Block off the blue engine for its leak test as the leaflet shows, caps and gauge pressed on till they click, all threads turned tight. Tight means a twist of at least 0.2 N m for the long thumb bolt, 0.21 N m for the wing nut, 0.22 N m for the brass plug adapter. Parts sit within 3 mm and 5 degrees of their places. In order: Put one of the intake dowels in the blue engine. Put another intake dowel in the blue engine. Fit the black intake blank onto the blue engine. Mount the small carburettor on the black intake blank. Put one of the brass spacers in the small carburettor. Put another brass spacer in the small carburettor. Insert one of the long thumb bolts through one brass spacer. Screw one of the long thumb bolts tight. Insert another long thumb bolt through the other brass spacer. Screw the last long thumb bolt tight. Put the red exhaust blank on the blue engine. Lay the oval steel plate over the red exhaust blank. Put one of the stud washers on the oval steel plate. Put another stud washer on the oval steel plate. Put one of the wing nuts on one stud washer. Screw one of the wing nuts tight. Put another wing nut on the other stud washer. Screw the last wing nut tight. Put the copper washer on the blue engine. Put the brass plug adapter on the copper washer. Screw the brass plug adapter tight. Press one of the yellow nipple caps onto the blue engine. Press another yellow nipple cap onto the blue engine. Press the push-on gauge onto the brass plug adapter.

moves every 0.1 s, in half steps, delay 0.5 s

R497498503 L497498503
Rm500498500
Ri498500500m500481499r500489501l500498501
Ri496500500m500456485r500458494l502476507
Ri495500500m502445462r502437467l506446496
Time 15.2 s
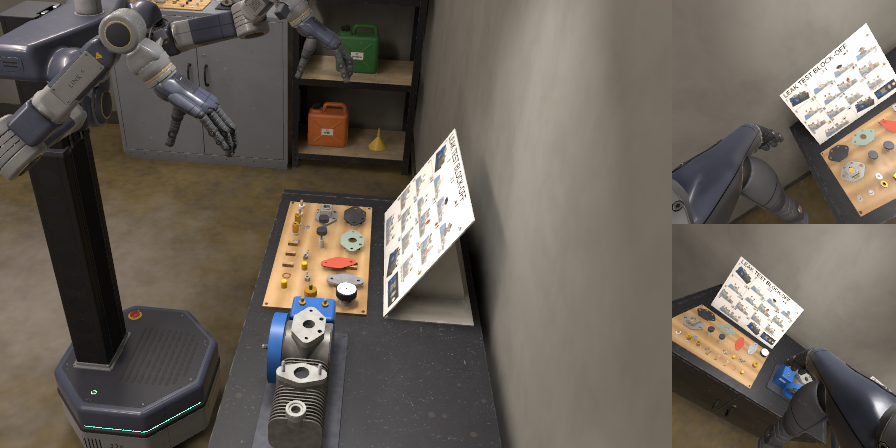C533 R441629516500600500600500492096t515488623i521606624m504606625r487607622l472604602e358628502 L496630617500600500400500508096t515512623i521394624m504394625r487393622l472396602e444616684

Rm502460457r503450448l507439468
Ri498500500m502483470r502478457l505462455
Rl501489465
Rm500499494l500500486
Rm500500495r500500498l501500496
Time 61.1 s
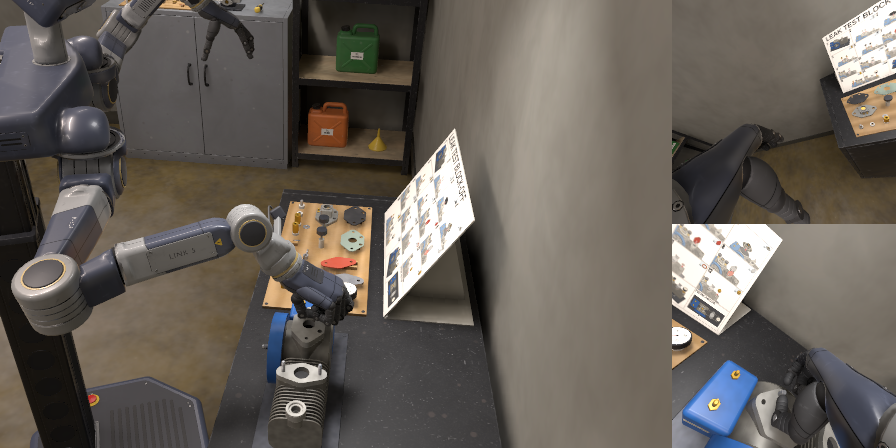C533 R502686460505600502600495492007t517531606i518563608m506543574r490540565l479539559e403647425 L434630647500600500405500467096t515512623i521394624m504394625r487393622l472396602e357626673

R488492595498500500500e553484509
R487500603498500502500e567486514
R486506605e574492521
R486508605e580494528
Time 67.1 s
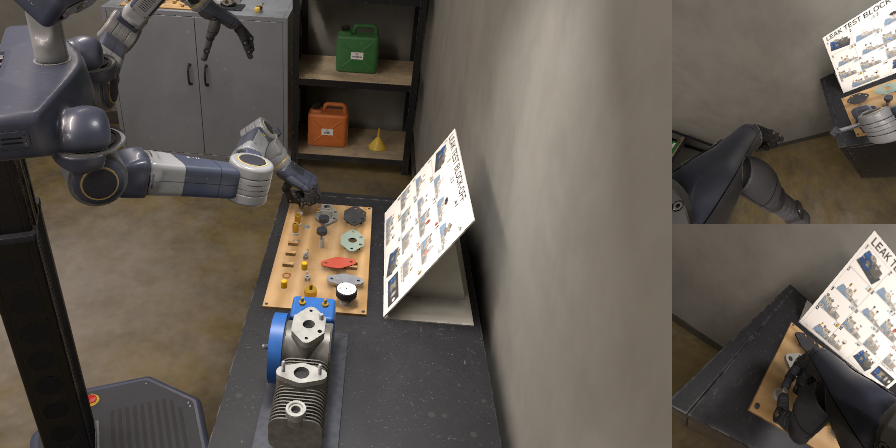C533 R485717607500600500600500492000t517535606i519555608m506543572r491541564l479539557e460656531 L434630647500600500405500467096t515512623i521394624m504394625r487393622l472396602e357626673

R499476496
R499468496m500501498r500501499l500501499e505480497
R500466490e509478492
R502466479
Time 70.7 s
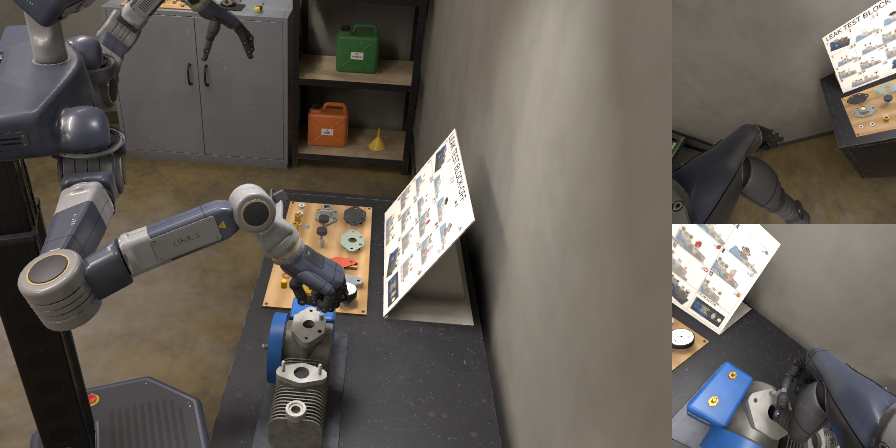C533 R500679457499600501600501492000t518536606i519554608m507544566r490542559l478541554e406645425 L434630647500600500405500467096t515512623i521394624m504394625r487393622l472396602e357626673

hold
hold
hold
R497498503500498500500
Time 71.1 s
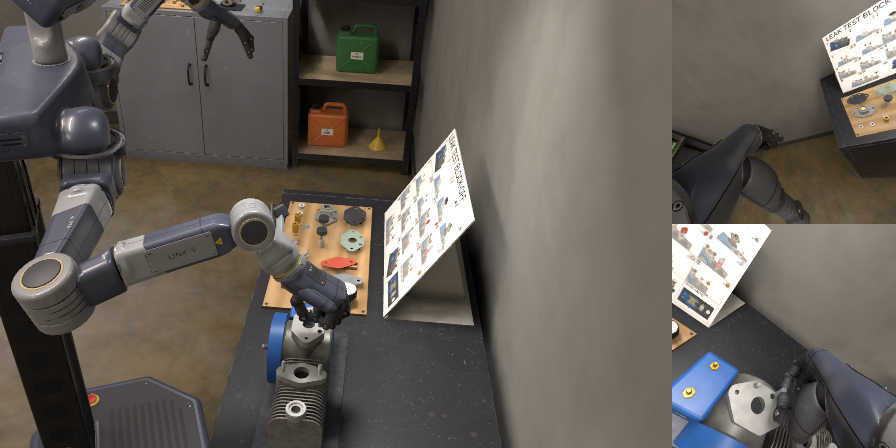C533 R501681451500600500600500492000t518536606i519554608m507545565r490542558l478541553e403647425 L434630647500600500405500467096t515512623i521394624m504394625r487393622l472396602e357626673

hold
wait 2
R496506501501500496500
R496514501500500492500
R496512499500500490500
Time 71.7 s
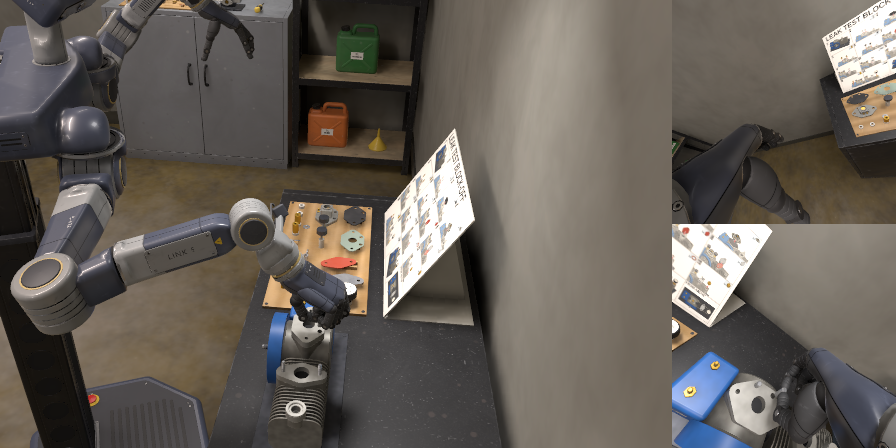C533 R501681452500600500600500493000t518536606i519554608m507545565r490542558l478541553e403647425 L434630647500600500405500467096t515512623i521394624m504394625r487393622l472396602e357626673

R498506498500500490500
hold
hold
hold
R496500501
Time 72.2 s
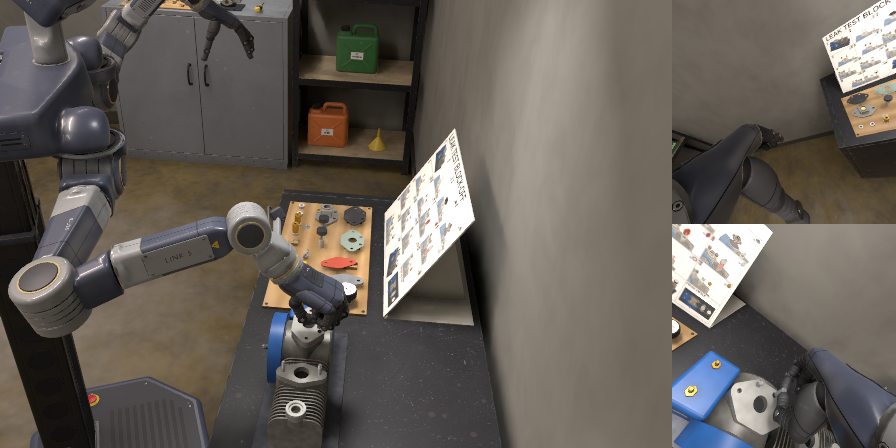C533 R501683452502600501600498493000t518536606i519554608m507545565r490542558l478541553e401649425 L434630647500600500405500467096t515512623i521394624m504394625r487393622l472396602e357626673

R496502501
hold
R498500500
R498500500
R498502500
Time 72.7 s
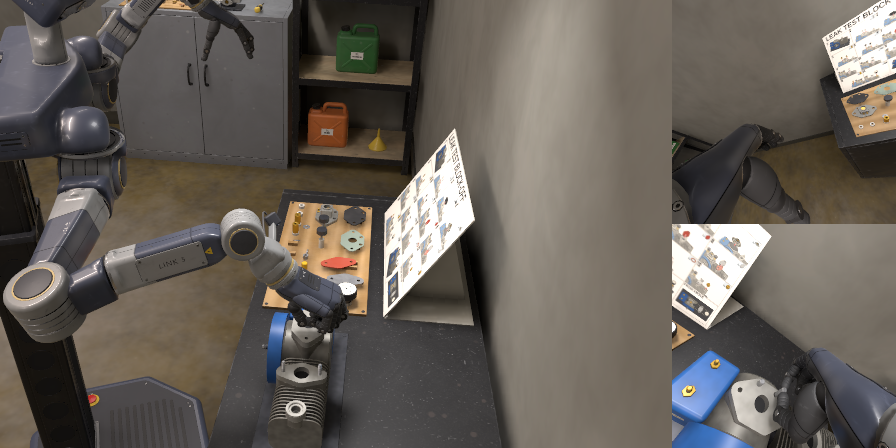C533 R501684452507600500600493493000t518536606i519554608m507545565r490542558l478541553e399651425 L434630647500600500405500467096t515512623i521394624m504394625r487393622l472396602e357626673

hold
Rt500503499
R498500500i500497498m500500501r500500501
R498502500m500499502l501499501
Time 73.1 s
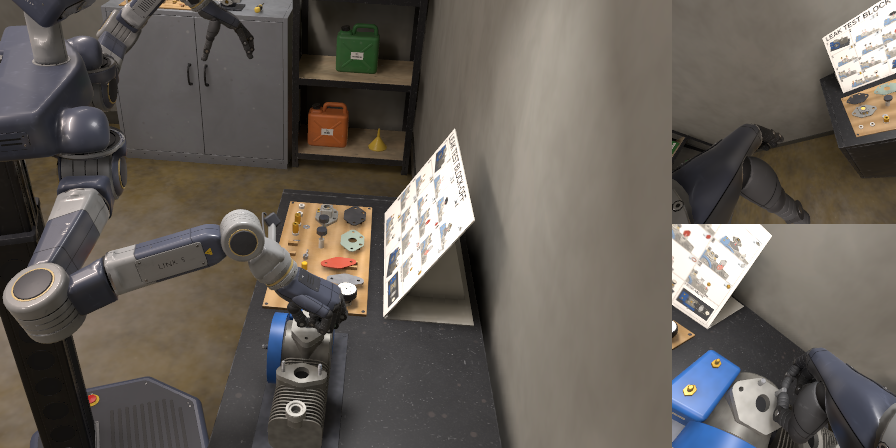C533 R501684452507600500600493493000t518536606i519554608m507545565r490542558l478541553e399652426 L434630647500600500405500467096t515512623i521394624m504394625r487393622l472396602e357626673

Rr500500502l501499502
hold
R498500500
hold
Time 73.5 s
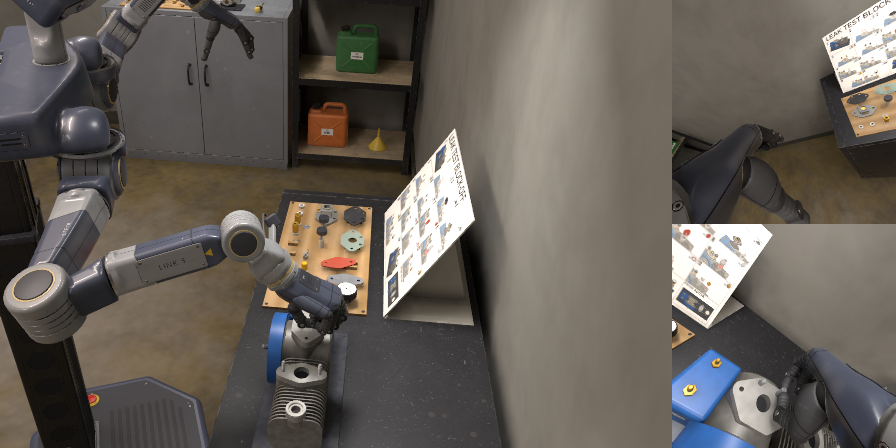C533 R501685452507600500600493493000t518536606i519554608m507545565r490542558l478541553e399652426 L434630647500600500405500467096t515512623i521394624m504394625r487393622l472396602e357626673

R498500500
R498502500
hold
hold
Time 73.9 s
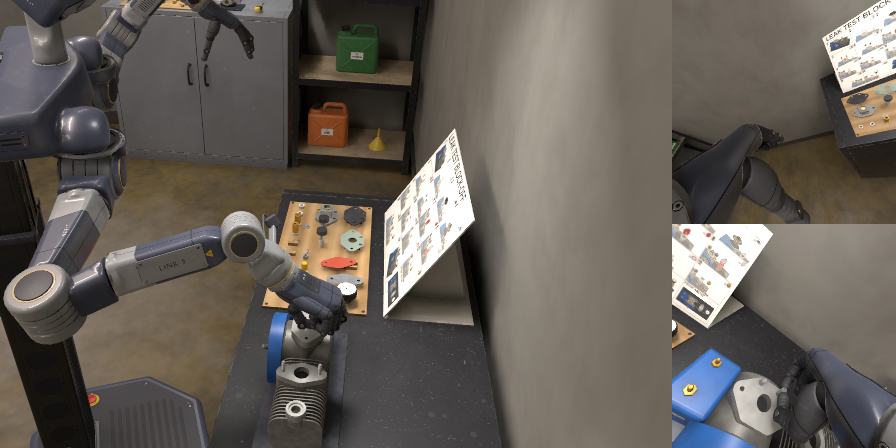C533 R501685452507600500600493493000t517536606i519554608m507544567r490542560l479540554e399652426 L434630647500600500405500467096t515512623i521394624m504394625r487393622l472396602e357626673

hold
R498500500
hold
hold
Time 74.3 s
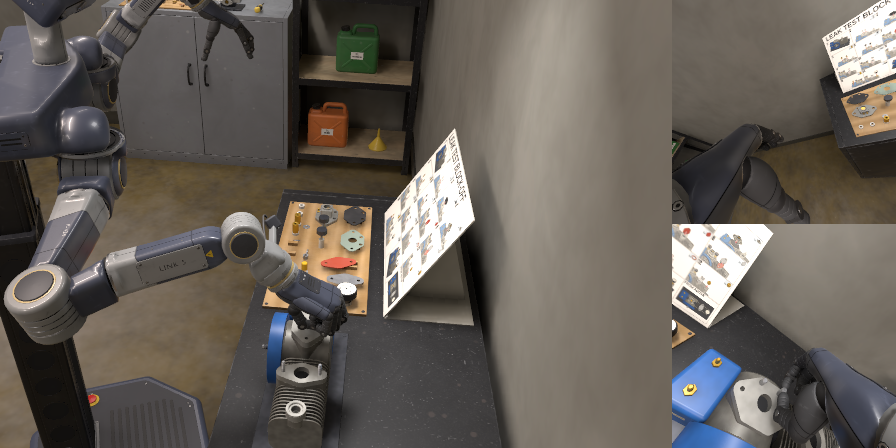C533 R501686452507600500600493493000t517536606i519554608m507544567r490542560l479540554e399653426 L434630647500600500405500467096t515512623i521394624m504394625r487393622l472396602e357626673

hold
R496500501
R496502501
R498502498
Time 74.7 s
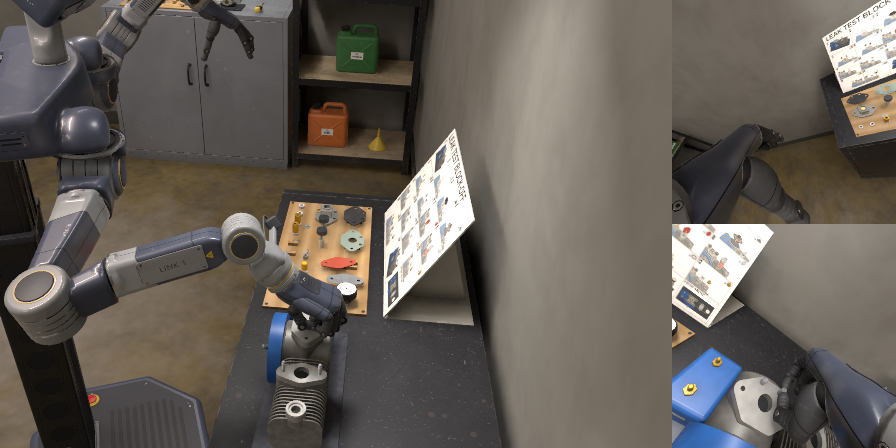C533 R501686452507600500600493493000t517536606i519554608m507544567r490542560l479540554e399653426 L434630647500600500405500467096t515512623i521394624m504394625r487393622l472396602e357626673

hold
R498502500
R498502500
R498502500
R498504500
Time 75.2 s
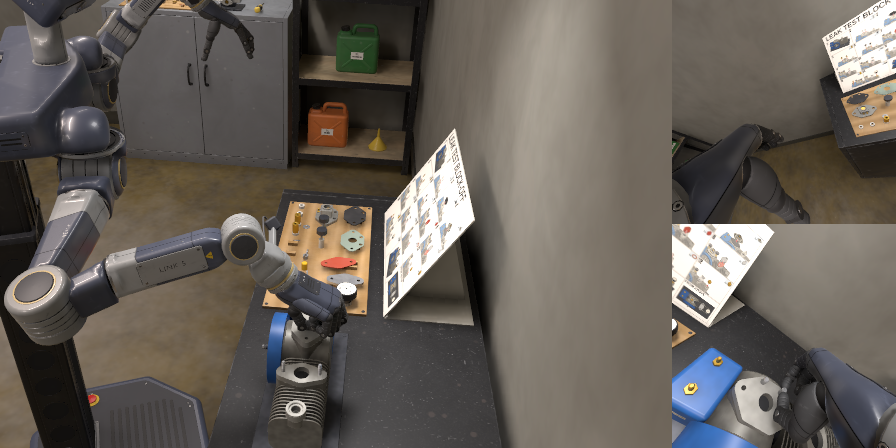C533 R501687452507600500600493493000t517536606i519554608m507544567r490542560l479540554e399653426 L434630647500600500405500467096t515512623i521394624m504394625r487393622l472396602e357626673

R498504500
hold
hold
R498500500t500501500i500498500
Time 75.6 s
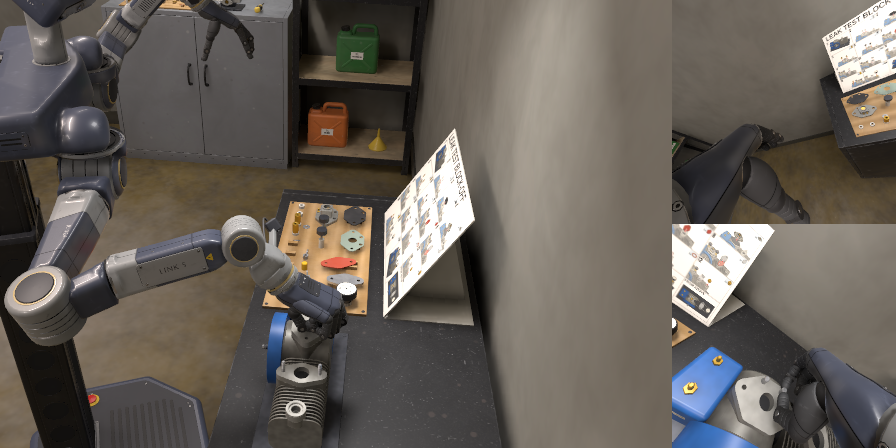C533 R501687452507600501600493493000t517536606i519554608m507544567r490542560l479540554e399654426 L434630647500600500405500467096t515512623i521394624m504394625r487393622l472396602e357626673

Rt500500501i500500501
Rt500498500i500502500
R498500500t500497500i500503499
R498498500t500496500i499504500
R498496498t500495500i499507500m500500502r500499502l500500501
R498494498t500495500m500499503r500498503l500500502
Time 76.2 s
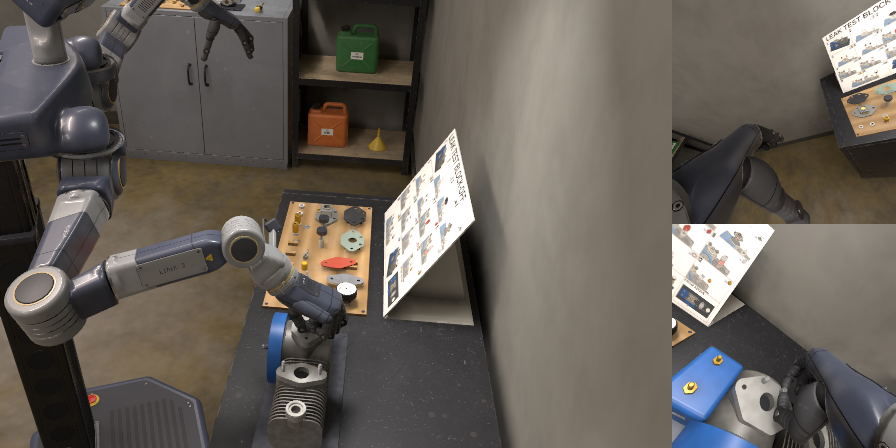C533 R501687452507600501600493493000t517536606i519554608m507544567r490542560l479540554e399654426 L434630647500600500405500467096t515512623i521394624m504394625r487393622l472396602e357626673

R498492500t501499500m500499504r500498503
Rt501501500m500500505r500499503l500500502
R498496500t500502500
Rr500500502l500500502
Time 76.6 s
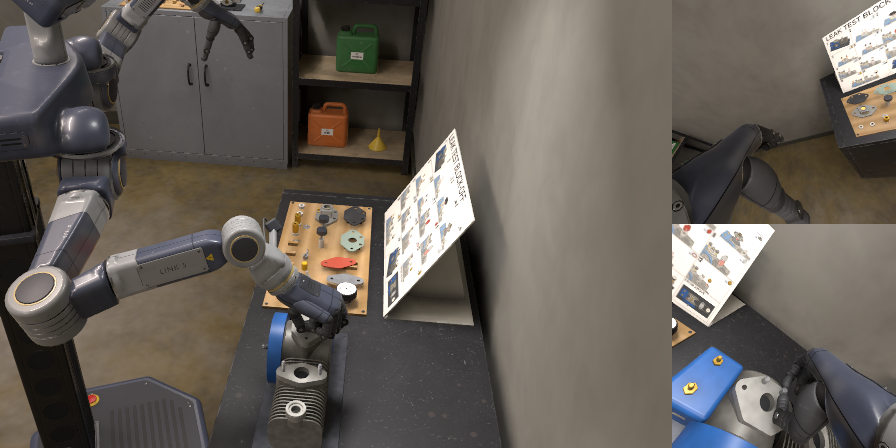C533 R501687452507600501600493493003t517533606i519557608m507544567r490542560l479540554e399654426 L434630647500600500405500467096t515512623i521394624m504394625r487393622l472396602e357626673

hold
R498496500
R496476501
R496458501l500499501
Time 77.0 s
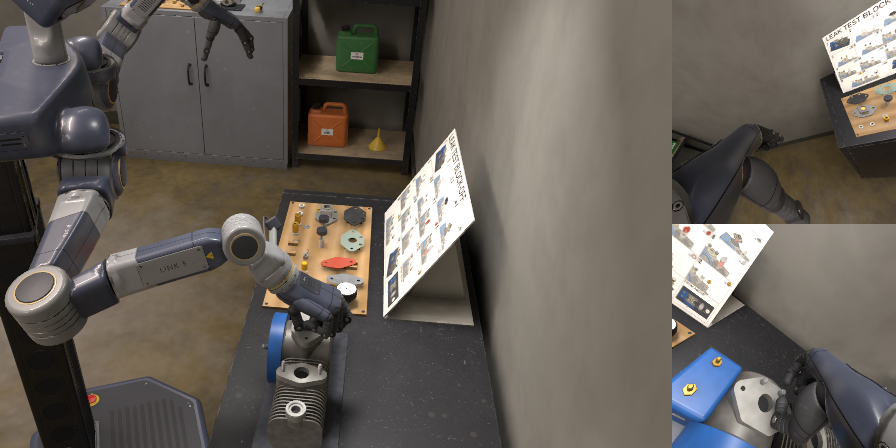C533 R501686452507600500600493493008t518530606i518563608m507543572r490540564l478540557e399653426 L434630647500600500405500467096t515512623i521394624m504394625r487393622l472396602e357626673

R498466500
hold
Rr500501501l501500500
hold
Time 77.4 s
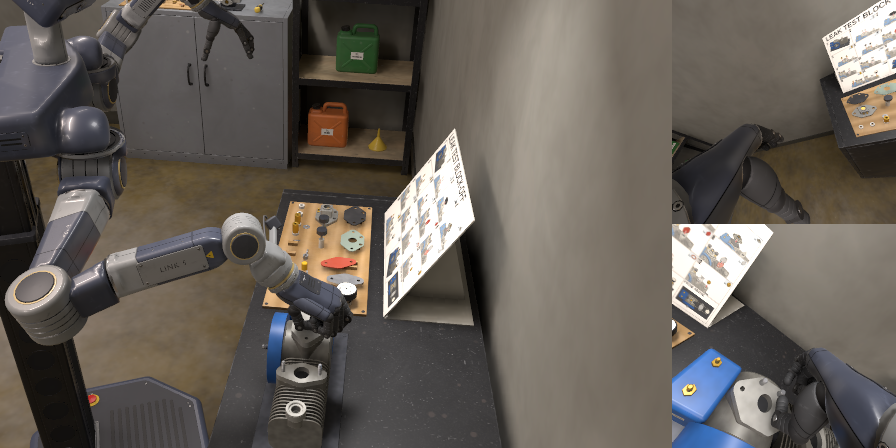C533 R501686452507600501600493493007t517531606i518563608m507543574r490540565l478540558e399653426 L434630647500600500405500467096t515512623i521394624m504394625r487393622l472396602e357626673

hold
hold
Rt500499502i500501502m499500502
Rt501493509i499509511m499501512
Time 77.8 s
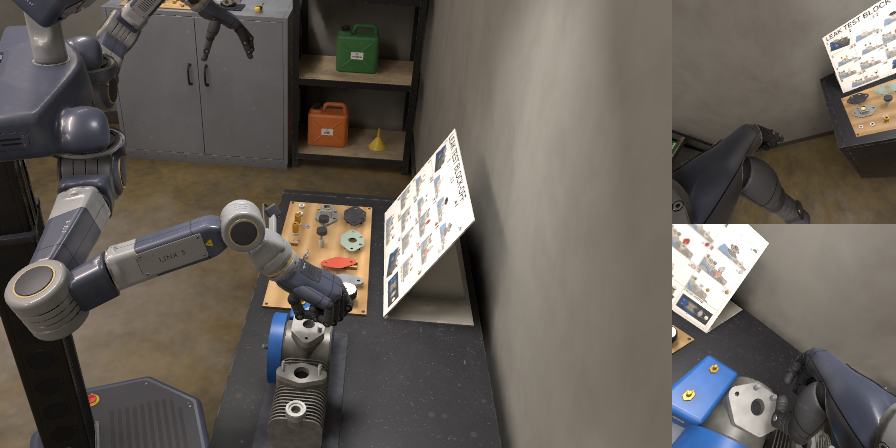C533 R501680452507600500600493493007t517531606i518563608m507543574r490540566l478539559e400650425 L434630647500600500405500467096t515512623i521394624m504394625r487393622l472396602e357626673

Rt501481517i501525517m498514535
Rt499465515i505536513m498537546
Rt500466507m501557536
Rt498477500i505513499m502547516
Rt498490498i503506498m502528502
Rt498496499
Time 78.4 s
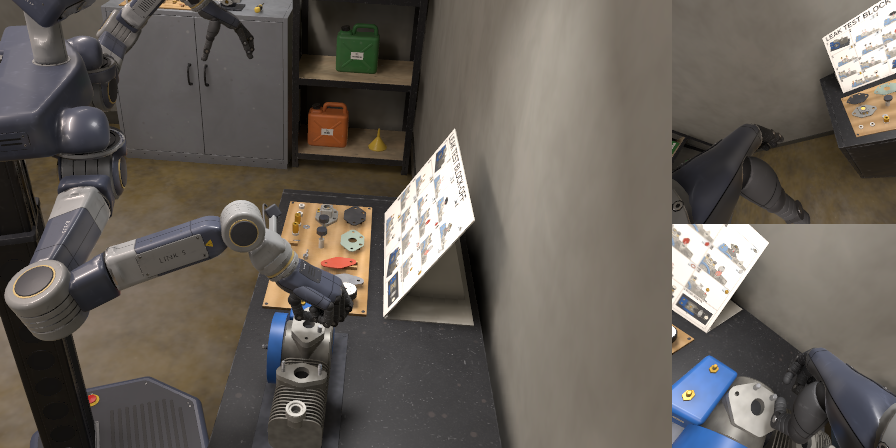C533 R501680452507600500600493493015t518527612i517570617m506543582r490540566l479539559e400650425 L434630647500600500405500467096t515512623i521394624m504394625r487393622l472396602e357626673

hold
Ri500501500
hold
hold
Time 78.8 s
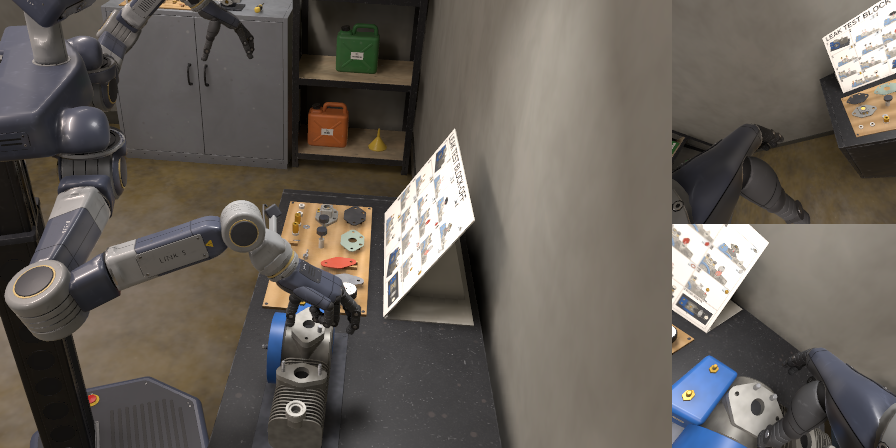C533 R501680452507600501600493493096t517490624i523602625m506600626r490540566l479539559e400650425 L434630647500600500405500467096t515512623i521394624m504394625r487393622l472396602e357626673

hold
R497492505t500514501i500492501m500492500
R499488515t500517502i500488501m500488500
R505486544t500515501i500487501m500488500e527480500
R510486574500500502500t500506500i500489500m500488500
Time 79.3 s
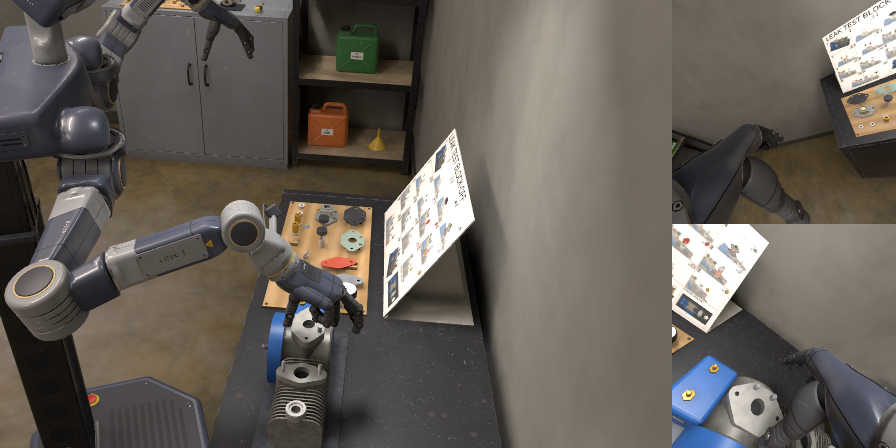C533 R501680452507600501600493493096t515488623i524607624m506606625r490540566l479539559e400650425 L434630647500600500405500467096t515512623i521394624m504394625r487393622l472396602e357626673

R510492596t500503500i500495500m500495500
R512498604i500496500m500496500
R512504604t500505500i499500500r500500499e576486520
R512506604500500502500t500501500i500499500m500498500e581482525
